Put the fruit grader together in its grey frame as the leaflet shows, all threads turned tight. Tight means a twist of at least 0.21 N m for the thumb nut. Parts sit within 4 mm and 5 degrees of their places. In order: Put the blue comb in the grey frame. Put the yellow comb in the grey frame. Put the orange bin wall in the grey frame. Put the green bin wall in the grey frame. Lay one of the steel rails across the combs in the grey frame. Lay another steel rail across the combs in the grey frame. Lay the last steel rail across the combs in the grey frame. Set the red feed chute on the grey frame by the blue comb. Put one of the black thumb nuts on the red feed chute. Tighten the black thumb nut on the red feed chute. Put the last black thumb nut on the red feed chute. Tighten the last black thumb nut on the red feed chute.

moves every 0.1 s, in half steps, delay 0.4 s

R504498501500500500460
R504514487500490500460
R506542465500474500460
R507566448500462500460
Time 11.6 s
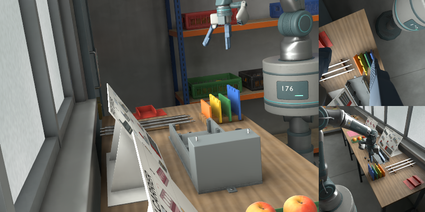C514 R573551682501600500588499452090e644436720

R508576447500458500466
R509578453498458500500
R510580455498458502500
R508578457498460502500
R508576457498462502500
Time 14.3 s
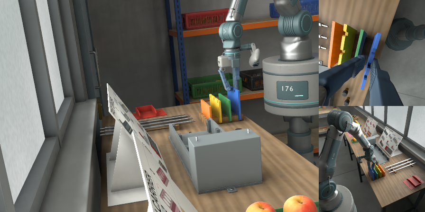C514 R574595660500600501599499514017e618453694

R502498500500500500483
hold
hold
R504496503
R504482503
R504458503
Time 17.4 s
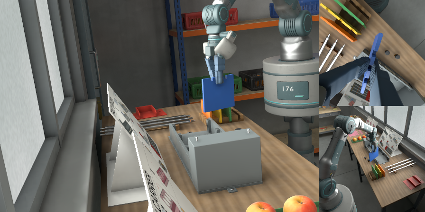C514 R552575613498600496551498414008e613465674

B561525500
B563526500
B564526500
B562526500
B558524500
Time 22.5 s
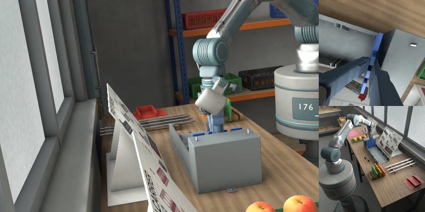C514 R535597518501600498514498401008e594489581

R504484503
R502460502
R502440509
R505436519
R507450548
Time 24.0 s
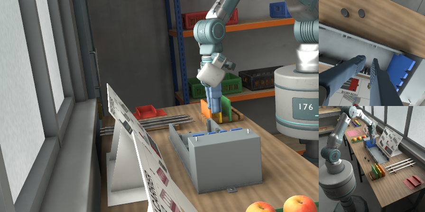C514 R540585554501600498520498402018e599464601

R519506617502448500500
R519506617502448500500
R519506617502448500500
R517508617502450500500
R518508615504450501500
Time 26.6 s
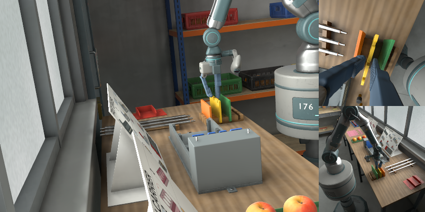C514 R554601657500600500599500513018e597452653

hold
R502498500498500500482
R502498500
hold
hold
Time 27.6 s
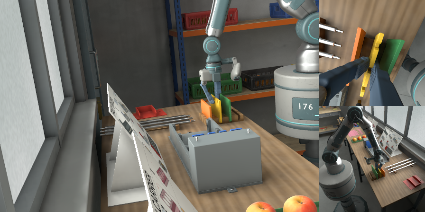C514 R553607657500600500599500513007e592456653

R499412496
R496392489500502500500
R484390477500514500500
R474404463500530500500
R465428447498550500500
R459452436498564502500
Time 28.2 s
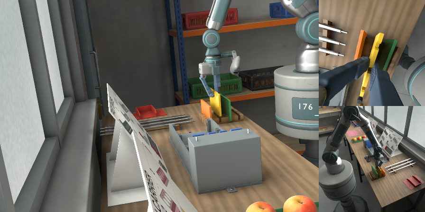C514 R553597656500600500599500513007e600450652

R456476429496572501500
R454492427496574501500
R452508426495574503500
R452518428497574504500
R454526429497574504500
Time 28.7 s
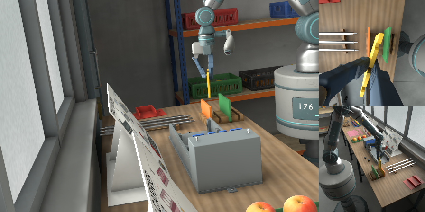C514 R546576646500600500598500480007e612443646

R456532431497574506500
R459538434497574506500
R461540438497572506500
R467540449497556504500
R476534463497536504500
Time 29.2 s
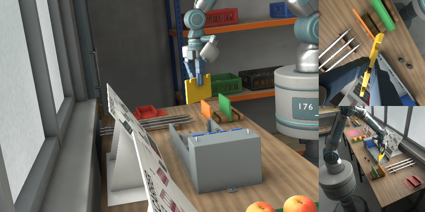C514 R533578627498600499565500424007e603449638

R489520482498518502500
R499504494500506502500
hold
hold
R504504501498500502500
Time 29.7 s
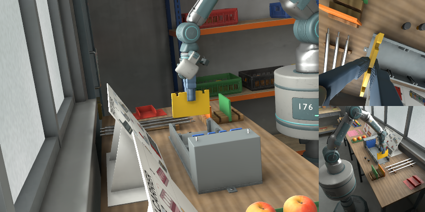C514 R523589612496600500517501401007e592458630

R502510500
R504514503500500502500
R504514503
R506512501
R506510501500500498500
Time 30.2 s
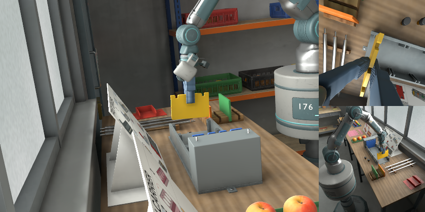C514 R523590611494600499514500401007e591458629

R504514501501500494500
R500520500499500492500
R500530500500500490500
R500536502501500492500
R502538502
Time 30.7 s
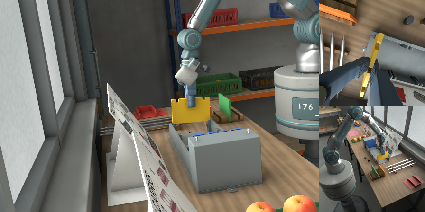C514 R523594611494600499514500401007e590460629

R504534501
R504526501
R504514501
R504506501
hold
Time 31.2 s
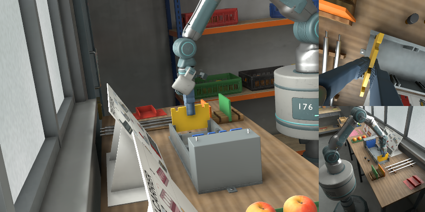C514 R522603611501600500514500401007e583467627

hold
R504500501500500500510
hold
hold
hold
R502496500
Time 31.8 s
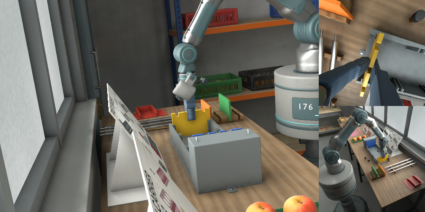C514 R522607611500600500514500401007e581469627

hold
R502484500
R502462498
R503444496
R503438496
R509446508500488500500
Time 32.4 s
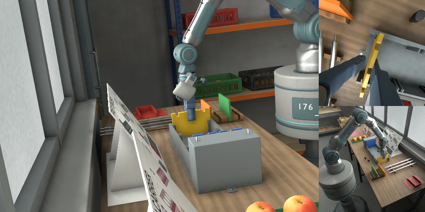C514 R522607611501600500514500401018e581469627

R515458529500468500500
R525474551500448500500
R531488565500436498500
R534498569500432498500
R536504570500432500500
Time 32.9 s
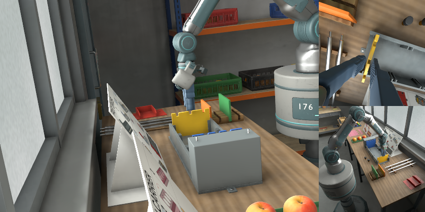C514 R523595611500600500517500401018e587463628

R536506570500430500500
R536508570502430500500
R534510569502430498500
R534510569502432498500
R534512569500432498500
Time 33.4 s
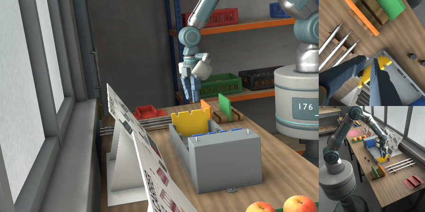C514 R530593626500600500565499424018e592457637

R534512569500430500500
R533514563500438500500
R527514554502452500500
R520512536502470500500
hold
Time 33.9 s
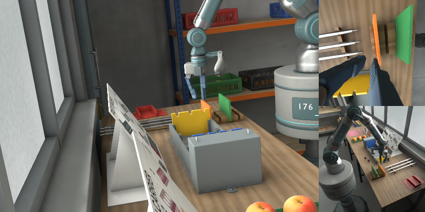C514 R538596644501600500597499477018e594455646

hold
R502498500
hold
R504498503500500500500
R504502501
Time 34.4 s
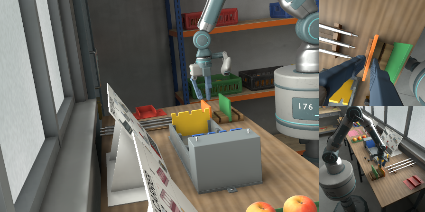C514 R544600656500600500599500513018e594455652

R504526501
R502554500500500502500
R500558502
R498544500
R500520500
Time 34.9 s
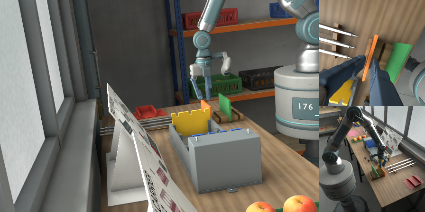C514 R544600656501600500599499513018e593455652

hold
hold
R502498500500500500483
R502498500
hold
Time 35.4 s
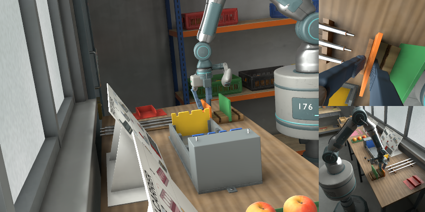C514 R543612655500600500599500513018e585462652

hold
R502492500
R502472500
R502448498500504500500
R500420490500522500500
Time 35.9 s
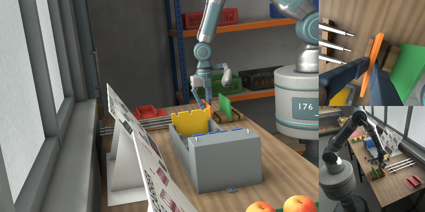C514 R543612655500600500599500513007e585462652

R496402475498540500500
R491402452498550500500
R486414430498554500500
R482432411498554502500
R481446403496554501500
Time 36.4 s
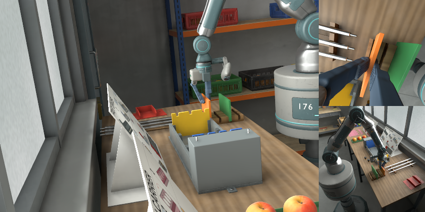C514 R543602655500600500600500507007e592456651

R480460397496554501500
R479472394496554501500
R479484391496554501500
R479492391495552503500
R479500391497552504500
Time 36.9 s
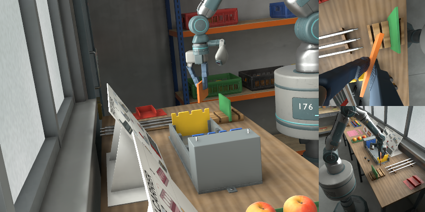C514 R539582636499600499592500461007e603448642

R477508390497554504500
R479520392498554502500
R480530397497554504500
R482546407497552504500
R486558422497548504500
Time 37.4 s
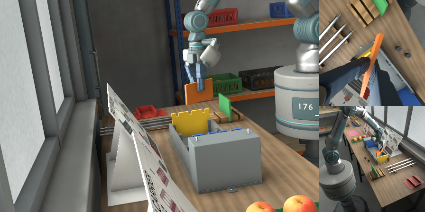C514 R533579608498600499564501423007e602451630

R493556452497532504500
R498544479498518502500
R501524496
hold
hold
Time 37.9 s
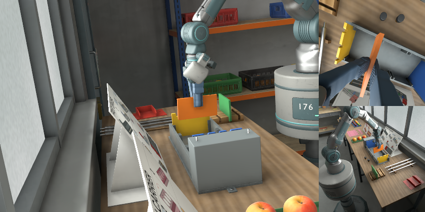C514 R527589583496600500522501402007e594461615

hold
R504500503500500502500
R505504505499500504500
R505510505
R504512503
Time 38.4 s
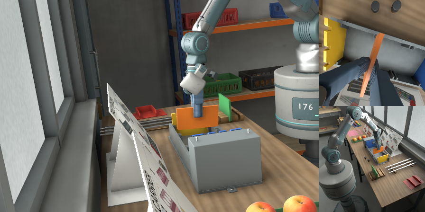C514 R527595580495600500514500401007e591465612

R504512503
R506510501
R506514503499500496500
R502522500499500492500
R500532502502500490500
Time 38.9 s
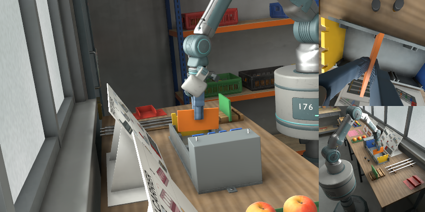C514 R527598580494600499514500401007e590465612

R500536500501500492500
R500536500
R502534500
R502524500
R504514501
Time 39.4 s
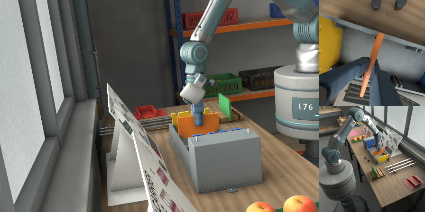C514 R527604580499600500514500401007e587470611

R502504500
hold
hold
R502498500500500500510
hold
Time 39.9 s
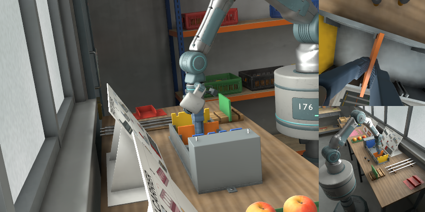C514 R527612580500600500514500401007e583475609

hold
R504498503
R504484501
R502460498
R503440496
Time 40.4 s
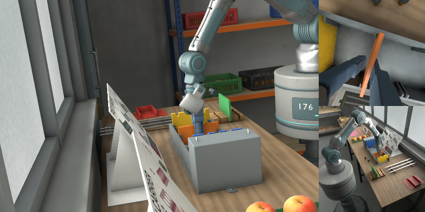C514 R526612580501600500514500401017e582476609

R505434497
R513442517500512500500
R525452551500532500500
R538462584500550500500
R544472602500560500500
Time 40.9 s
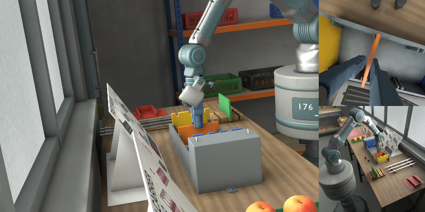C514 R527604580500600500514500401017e585472610

R548480606500562500500
R548484606500560500500
R548486606500560500500
R548490606502562500500
R548492606502562498500
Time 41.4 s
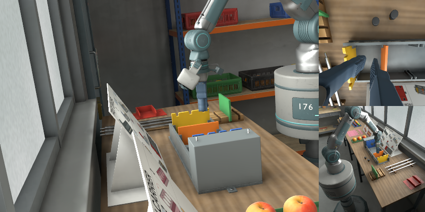C514 R534594597500600499477499403017e593460620

R548494606502560498500
R547496608500560500500
R547498608502562500500
R545502608502562500500
R546508604502560498500
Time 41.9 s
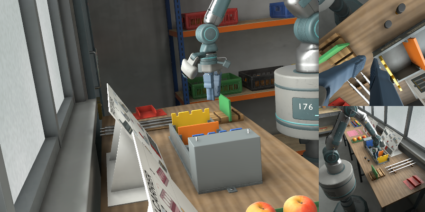C514 R546592624500600499429499429017e600451634

R541516589502548498500
R529524564502532500500
R516522535502516500500
R507510516
hold
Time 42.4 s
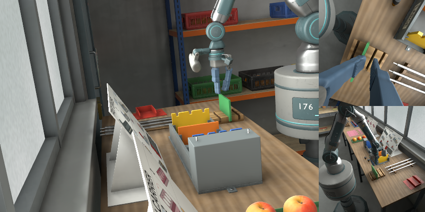C514 R558593651499600499403499476017e606446648

hold
hold
R504528501
R506554499500500498500
R508558499
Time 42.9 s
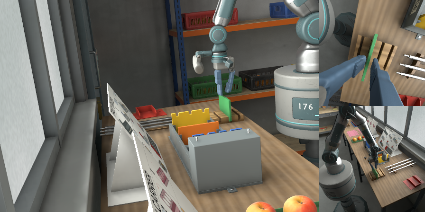C514 R560596658499600500401499487017e604447653

R506540501
R508520501
hold
hold
hold
